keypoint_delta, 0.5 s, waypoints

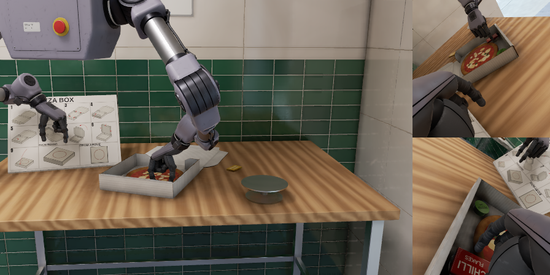R -144 467 1277, 0 100 0, -90 0 43, 25, tips 15 18 124, 23 74 126, 5 43 74, -11 40 66, -27 37 59. L -563 373 1464, 0 100 0, -100 0 10, 49, tips 14 -3 124, 24 -90 126, 5 -43 74, -11 -40 66, -27 -38 59. Base. Camera 506, 0 24 97, 100 0 0

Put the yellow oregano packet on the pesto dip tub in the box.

R527451523505501497494501506t500495500i500505500m500500500r500500500l500500500 L500500500505500500496500500t500499499i500500500m500500500r500501500l500500500
